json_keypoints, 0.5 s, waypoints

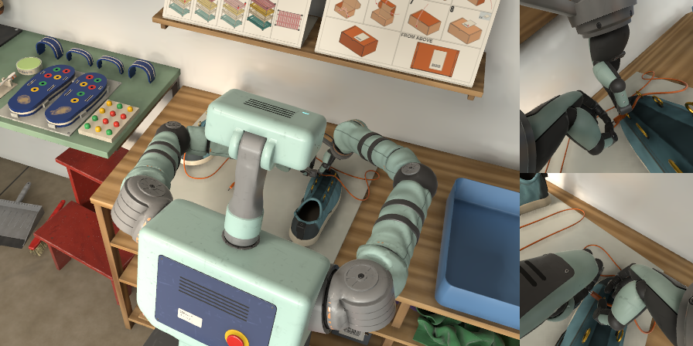R 628 12 83, -38 29 -88, 92 7 -37, 5, tips 14 26 91, 15 52 91, 5 36 62. L 627 42 79, 20 -17 -97, -98 -1 -20, 0, tips 15 -32 90, 16 -43 92, 5 -38 53. Base. Camera -447 -247 1123, 66 28 -70, 43 -90 5
{"right": {"points": [673.6, -22.7, 188.1, 616.5, 11.3, 87.4, 639.9, 13.1, 77.9], "thumb": [14.5, 26.3, 90.8], "index": [14.9, 52.3, 91.4], "middle": [4.9, 36.2, 62.3]}, "left": {"points": [602.4, 61.8, 194.5, 616.8, 41.6, 76.6, 636.4, 41.9, 80.7], "thumb": [15.0, -31.8, 90.4], "index": [16.0, -42.9, 91.8], "middle": [5.4, -37.9, 53.1]}, "base": [0.0, 0.0, 0.000]}

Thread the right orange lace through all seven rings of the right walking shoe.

{"right": {"points": [668.4, -16.5, 180.0, 611.1, 17.6, 79.4, 634.8, 19.5, 69.9], "thumb": [14.3, 26.1, 90.9], "index": [15.3, 52.1, 91.8], "middle": [4.9, 36.4, 62.2]}, "left": {"points": [601.7, 60.8, 194.1, 617.1, 41.6, 76.2, 636.6, 41.8, 80.4], "thumb": [15.9, -38.7, 86.3], "index": [17.4, -36.6, 87.6], "middle": [5.3, -38.0, 53.5]}, "base": [0.0, -0.3, 0.000]}
